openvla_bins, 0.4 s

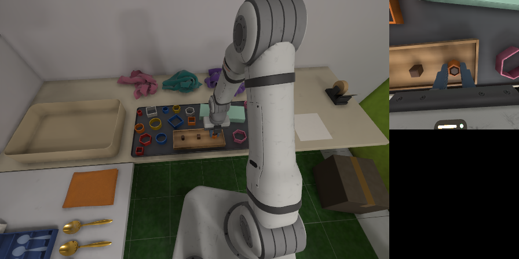R 97 23 847, 1 55 84, 100 -8 4, 23. Camera 1559, 0 -56 -83

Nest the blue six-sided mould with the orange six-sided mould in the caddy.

124 113 110 128 128 129 88
